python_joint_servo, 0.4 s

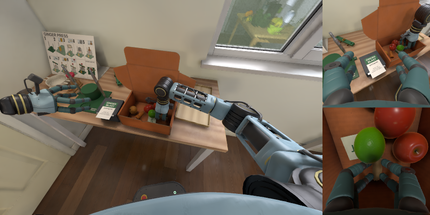R joints 58 23 -68 89 60 -95 83, 484 -68 29, 2 2 -100, 90 -43 1, 18, tips 19 -16 131, 19 18 131, -19 15 131, -19 -14 130. L joints -17 71 24 121 105 -51 58, 484 271 236, 58 -64 -50, -74 -67 0, 96, tips 19 56 131, 19 -57 131, -19 -57 131, -19 57 131. Torso joints 671. Base. Camera 126 -9 565, 62 -9 -78, -15 -99 0
right.servo_j([1.014, 0.402, -1.191, 1.545, 1.054, -1.653, 1.455])
right.gripper.move(0.018)
right.move_thumb(0.019, -0.016, 0.131)
right.move_index(0.019, 0.018, 0.131)
right.move_middle(-0.019, 0.015, 0.131)
right.move_ring(-0.019, -0.014, 0.130)
left.servo_j([-0.294, 1.235, 0.423, 2.113, 1.840, -0.890, 1.009])
left.gripper.move(0.096)
left.move_thumb(0.019, 0.056, 0.131)
left.move_index(0.019, -0.057, 0.131)
left.move_middle(-0.019, -0.057, 0.131)
left.move_ring(-0.019, 0.057, 0.131)
torso.move(0.671)
base.move(0.000, 0.000, 0.000)

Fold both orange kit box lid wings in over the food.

right.servo_j([0.980, 0.566, -1.030, 1.870, 1.098, -1.616, 1.590])
right.gripper.move(0.062)
right.move_thumb(0.019, -0.043, 0.131)
right.move_index(0.019, 0.045, 0.131)
right.move_middle(-0.019, 0.044, 0.130)
right.move_ring(-0.019, -0.043, 0.131)
left.servo_j([-0.299, 1.230, 0.432, 2.119, 1.837, -0.894, 1.012])
left.gripper.move(0.075)
left.move_thumb(0.019, 0.043, 0.132)
left.move_index(0.019, -0.039, 0.132)
left.move_middle(-0.019, -0.039, 0.132)
left.move_ring(-0.019, 0.039, 0.132)
